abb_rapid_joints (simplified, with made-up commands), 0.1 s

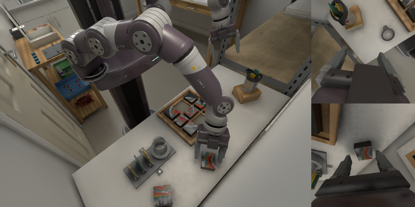R joints -23 69 -4 75 -36 40 105, 578 -58 43, 23 -32 -92, 81 59 0, 71. L joints 34 -6 39 121 -128 -11 42, 344 341 176, 34 5 -94, -75 -58 -31, 94. Torso joints 741. Base. Camera 652 -283 611, -54 34 -77, 64 76 -12
T_ROB_R: MoveAbsJ [-23.3,69.0,-3.6,74.7,-36.0,40.4,105.0], v10, fine, tool0;
T_ROB_R: g_MoveTo 71.0;
T_ROB_L: MoveAbsJ [34.1,-5.7,38.9,121.3,-128.3,-11.1,42.3], v10, fine, tool0;
T_ROB_L: g_MoveTo 93.9;
Set_torso [741.0];
Set_base [0.0,0.0,0.0];

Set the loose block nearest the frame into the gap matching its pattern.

T_ROB_R: MoveAbsJ [-23.0,70.7,-3.0,73.5,-37.1,39.4,106.2], v100, fine, tool0;
T_ROB_L: MoveAbsJ [34.2,-5.8,39.0,121.3,-128.3,-11.1,42.2], v10, fine, tool0;
